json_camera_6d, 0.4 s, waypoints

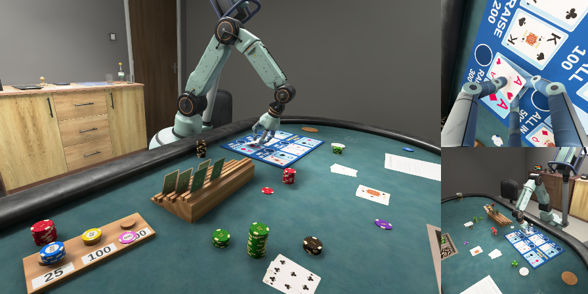R 184 -28 1091, -33 76 56, 67 60 -42, 30, tips 0 -23 147, 20 12 146, -20 12 147. Base. Camera 1148, 5 -94 -35
{"arm": {"position": [0.184, -0.028, 1.091], "rotation": [0.662, -0.242, 0.709, 0.675, 0.605, -0.424], "gripper": 0.030, "thumb": [0.000, -0.023, 0.147], "index": [0.020, 0.012, 0.146], "middle": [-0.020, 0.012, 0.147]}, "base": [0.000, 0.000, 0.000]}

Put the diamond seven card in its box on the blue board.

{"arm": {"position": [0.196, -0.016, 1.084], "rotation": [0.662, -0.242, 0.710, 0.677, 0.601, -0.426], "gripper": 0.030, "thumb": [0.000, -0.024, 0.147], "index": [0.021, 0.012, 0.146], "middle": [-0.021, 0.012, 0.147]}, "base": [0.000, 0.000, 0.000]}
